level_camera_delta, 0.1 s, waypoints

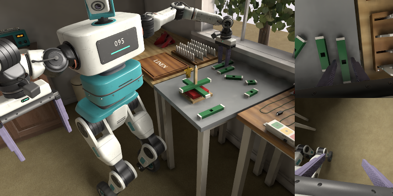R -337 401 431, 0 100 0, -70 0 -71, 128. L 423 629 1268, 0 100 0, -44 0 90, 50. Base. Camera 653, -6 55 83, 99 11 0

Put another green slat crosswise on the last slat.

R500500500 L500509500500499500460 B499500500
